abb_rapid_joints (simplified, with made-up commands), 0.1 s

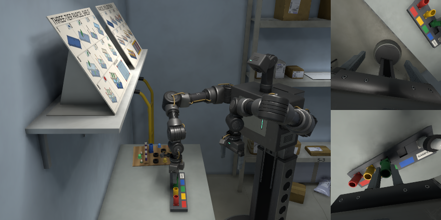R joints 92 14 -115 89 -66 2 32, 533 -130 87, -1 0 -100, -73 -68 0, 27. L joints 119 17 -103 134 -68 17 -153, 369 117 286, 0 0 -100, 0 -100 0, 110. Torso joints 745. Base. Camera 1267 1041 1060, -46 -80 -37, -87 50 -1
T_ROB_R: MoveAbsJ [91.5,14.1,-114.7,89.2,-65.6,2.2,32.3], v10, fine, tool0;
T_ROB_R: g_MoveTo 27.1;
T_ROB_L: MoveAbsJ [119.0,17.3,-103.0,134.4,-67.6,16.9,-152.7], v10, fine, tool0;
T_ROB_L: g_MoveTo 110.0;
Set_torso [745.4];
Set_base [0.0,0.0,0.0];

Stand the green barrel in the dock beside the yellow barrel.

T_ROB_R: MoveAbsJ [89.6,13.6,-116.1,87.5,-63.7,0.9,31.3], v150, fine, tool0;
T_ROB_R: g_MoveTo 22.2;
T_ROB_L: MoveAbsJ [118.9,17.3,-103.1,134.4,-67.6,16.7,-152.7], v10, fine, tool0;
Set_torso [746.4];
